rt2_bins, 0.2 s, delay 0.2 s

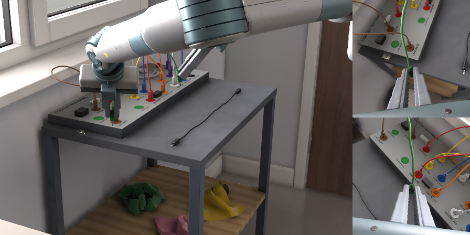R 592 18 895, 51 36 -78, 65 -76 8, 11. L 630 349 882, 30 -54 -78, -90 -44 -4, 11. Base. Camera -82 1503 1394, 39 -84 -36, -90 -43 1

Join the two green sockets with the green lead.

0 150 149 118 137 123 124 255 150 107 122 116 125 130 255 128 128 128
